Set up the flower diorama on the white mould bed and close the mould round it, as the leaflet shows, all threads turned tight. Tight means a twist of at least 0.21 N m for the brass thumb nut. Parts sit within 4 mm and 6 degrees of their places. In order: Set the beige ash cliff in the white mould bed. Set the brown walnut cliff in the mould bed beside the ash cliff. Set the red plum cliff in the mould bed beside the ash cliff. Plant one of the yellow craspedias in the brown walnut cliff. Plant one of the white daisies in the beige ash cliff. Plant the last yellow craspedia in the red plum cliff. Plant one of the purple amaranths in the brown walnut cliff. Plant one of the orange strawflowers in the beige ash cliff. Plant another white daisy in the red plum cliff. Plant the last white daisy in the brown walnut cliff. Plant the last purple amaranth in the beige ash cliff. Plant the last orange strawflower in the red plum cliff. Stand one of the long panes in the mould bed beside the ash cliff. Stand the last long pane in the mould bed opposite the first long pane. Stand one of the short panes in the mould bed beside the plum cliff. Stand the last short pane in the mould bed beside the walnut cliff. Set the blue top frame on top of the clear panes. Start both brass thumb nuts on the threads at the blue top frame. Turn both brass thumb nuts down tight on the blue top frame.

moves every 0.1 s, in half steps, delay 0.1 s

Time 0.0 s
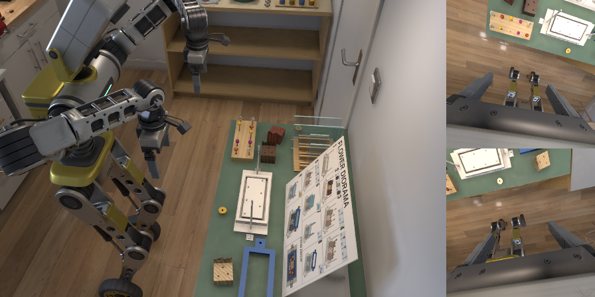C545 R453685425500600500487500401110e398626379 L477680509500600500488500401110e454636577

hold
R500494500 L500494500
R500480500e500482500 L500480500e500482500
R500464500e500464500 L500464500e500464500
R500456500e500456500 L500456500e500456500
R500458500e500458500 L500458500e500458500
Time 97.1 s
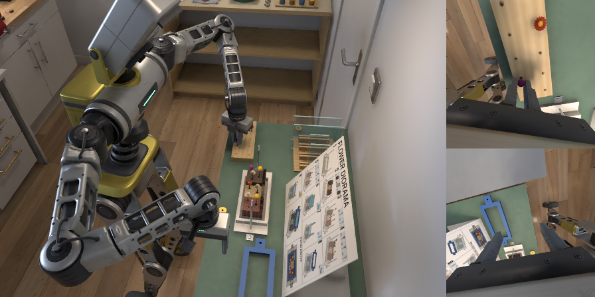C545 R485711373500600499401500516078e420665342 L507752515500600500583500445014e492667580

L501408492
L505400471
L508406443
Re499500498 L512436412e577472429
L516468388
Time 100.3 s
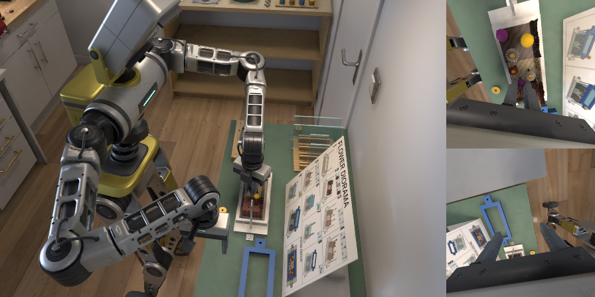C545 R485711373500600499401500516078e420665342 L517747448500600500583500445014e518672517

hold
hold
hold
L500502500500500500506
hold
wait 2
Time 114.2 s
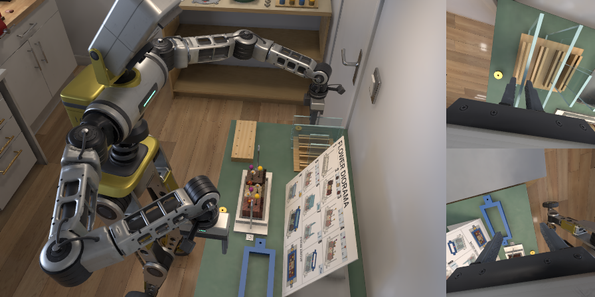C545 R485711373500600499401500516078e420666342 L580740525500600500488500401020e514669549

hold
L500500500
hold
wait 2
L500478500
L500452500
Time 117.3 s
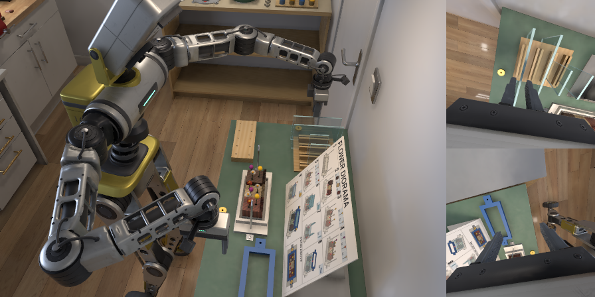C545 R485711373500600499401500516078e420665342 L581729525500600500488500401020e514664549

L499524498
L499534498
L498538501
L500534500
L500528500
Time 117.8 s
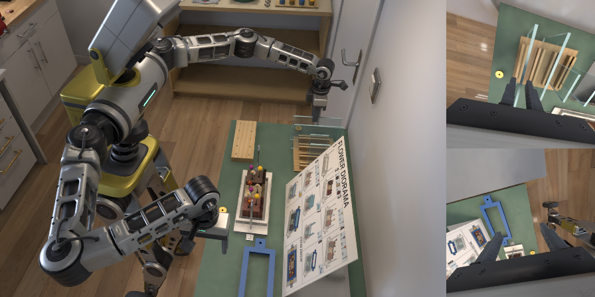C545 R485711373500600499401500516078e420665342 L581737525499600500488500401020e514668547

L500514500500500497500
hold
L500500500500500500500
L500500500500500500480
hold
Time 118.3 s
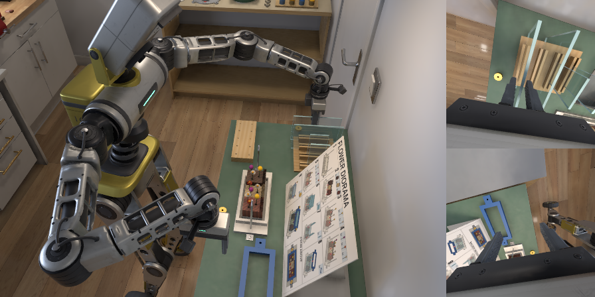C545 R485711373500600499401500516078e420665342 L581740525500600500488500401020e514669547

hold
hold
hold
hold
L500478500
L500454500
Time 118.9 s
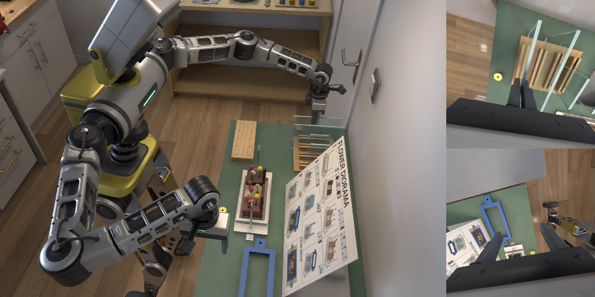C545 R485711373500600499401500516078e420665342 L581738525500600500488500401005e514668548

L500432500
L499416498
L499398496
L494388489498498501500
L480396468498484501500
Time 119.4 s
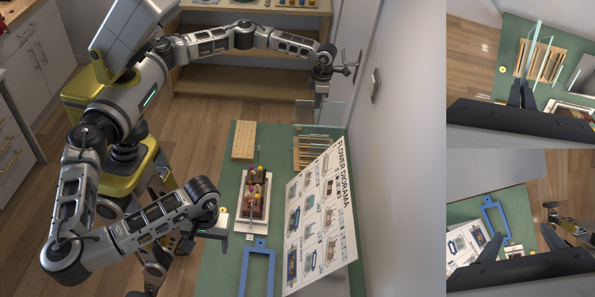C545 R485711373500600499401500516078e420665342 L580714524500600500489500401005e513658551

L462414443500470500500
L449446420501454502500e494464499
L440474405500444500500e501474492
L435492399500440500500
L434498397498442501500
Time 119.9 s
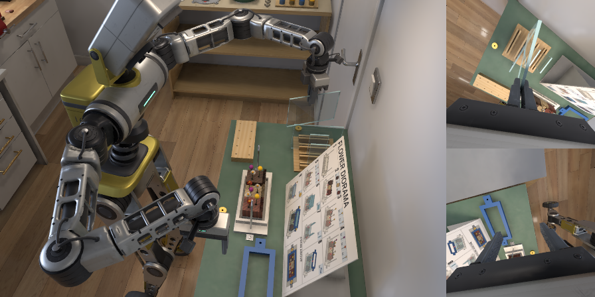C545 R485711373500600499401500516078e420666342 L566701502501600501532500405005e513650550

L434500397498442501500
L434500397500442500500
L434500397500442500500
L436500397498442501500
L436500397498442501500
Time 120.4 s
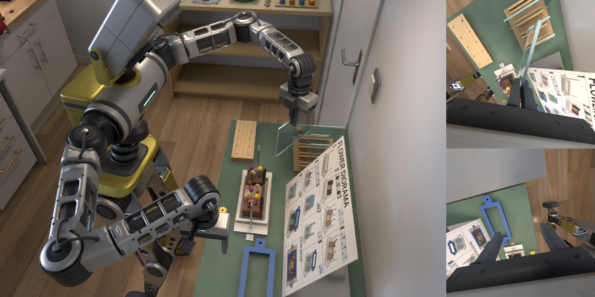C545 R485711373500600499401500516078e420666342 L549701474500600500576500435005e516648538

L435502399500442500500
L435514401499436498500e507490425
L439532408499436498500e504496428
L454564429500456500500
L471592454500480500500
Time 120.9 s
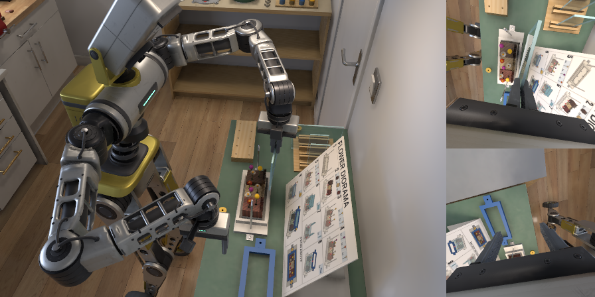C545 R484711373500600499401500516078e420665342 L532709449500600501598500482005e518648519

L487604477
L496596495
L500572500
L501546502
L501522502
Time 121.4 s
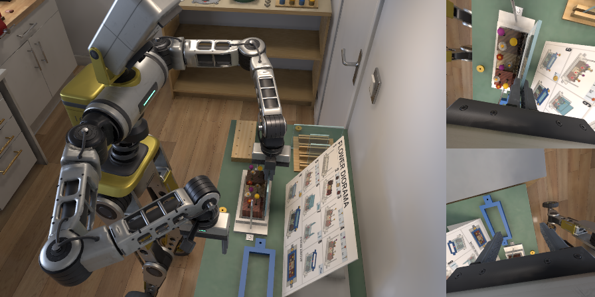C545 R485711373500600499401500516078e420665342 L531731446500600500599500485005e519659515

hold
hold
hold
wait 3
L496500498503500500500
L492502496506500501500
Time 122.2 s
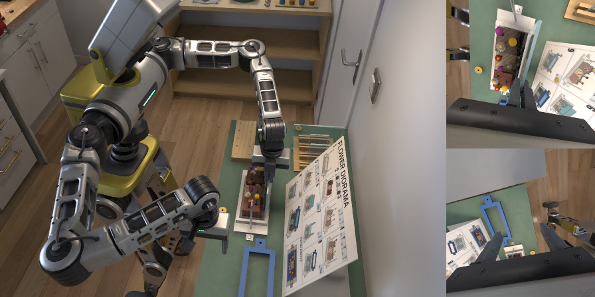C545 R485711373500600499401500516078e420665342 L530732446500600501599500485005e519660515

L493506495507500499500
L495510497507500499500
L496512498504500499500
L498514497
L498510494
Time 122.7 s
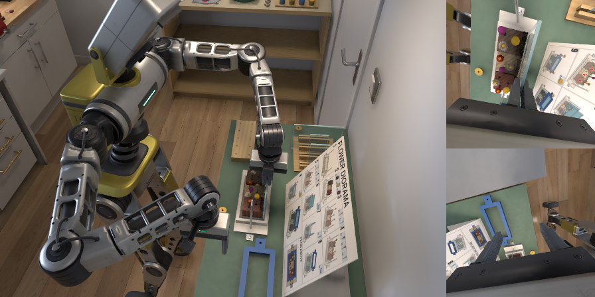C545 R485711373500600499401500516078e420665342 L529735445500600505599500484005e518661511

L498508494
L499508498497500500500
L500512503491500502500
L502516506488500502500
L499516506491500502500
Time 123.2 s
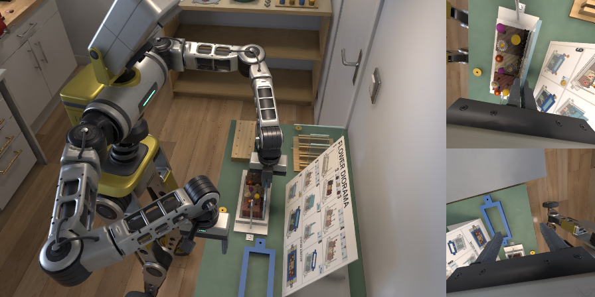C545 R485711373500600499401500516078e420665342 L529738446500600502599500485005e519663513

L500510503
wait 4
L500500500500500500500
hold
hold
hold
L500500500500500500510
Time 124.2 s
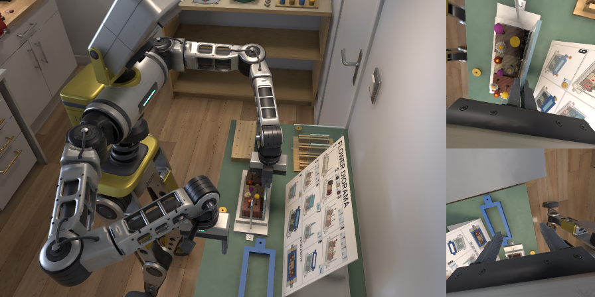C545 R485711373500600499401500516078e420665342 L529739446500600500599500485005e519664515

L500500500500500500508
hold
hold
hold
hold
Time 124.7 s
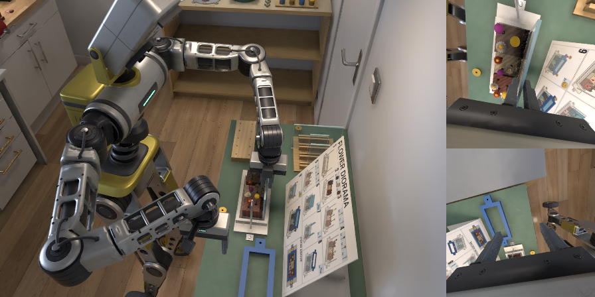C545 R485711373500600499401500516078e420665342 L529739446500600500599500485013e519664515

L500482500
L500462500
L501440502500502500500
L507430509500508500500
L530446538500528500500
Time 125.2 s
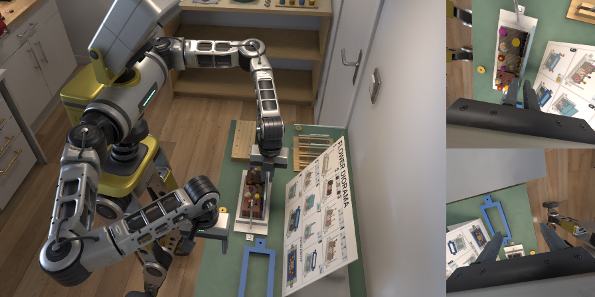C545 R485711373500600499401500516078e420665342 L530727447500600500598500482013e519658517

L552472569500548500507
L566492586500556500500
L568498589500558500500
L568500589500558500500
L569500591502556499500
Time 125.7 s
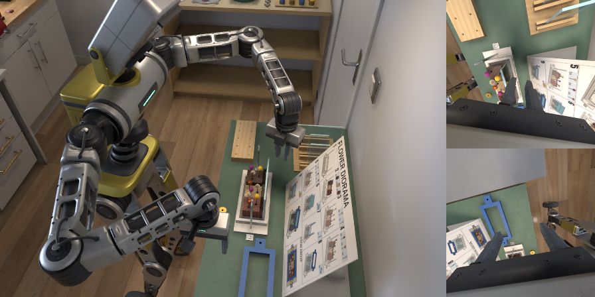C545 R485711373500600499401500516078e420665342 L546723469500600499578500437020e518657534

L569502591502556499500
L568502589500558500500
L568500589500558500500
L570500588500558500500
L570500588502558499500
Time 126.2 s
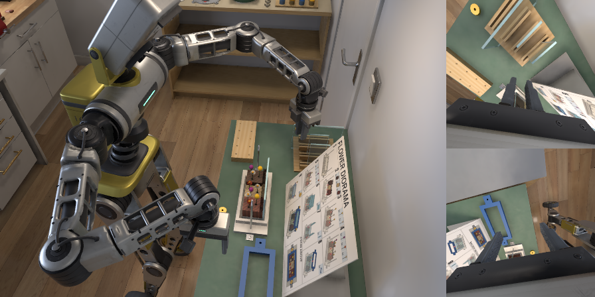C545 R485711373500600499401500516078e420665342 L565723493500600499535499406020e515659545

L567502587502556499500
L559510578500552500500
L548520564500548500500
L530526538502534499500
L514528514502518499500
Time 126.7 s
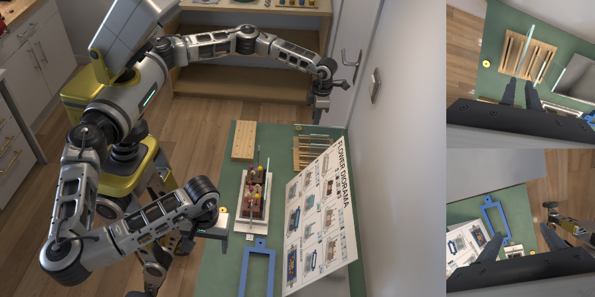C545 R485711373500600499401500516078e420665342 L579727512499600500491500400020e516663544

L504518502
hold
hold
hold
hold
L500512500
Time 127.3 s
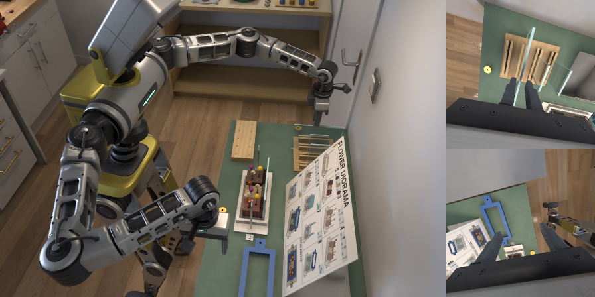C545 R485711373500600499401500516078e420665342 L580730512500600500489500401020e516664544

L500524500
L500534500
L500538500
L501534502
L501526502
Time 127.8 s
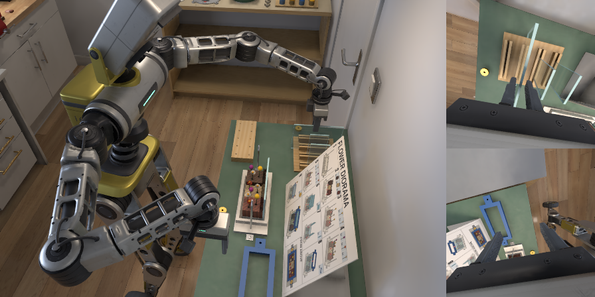C545 R485711373500600499401500516078e420665342 L580738513500600500489500401020e516668542

L500514500
hold
hold
L500500500500500500480
hold
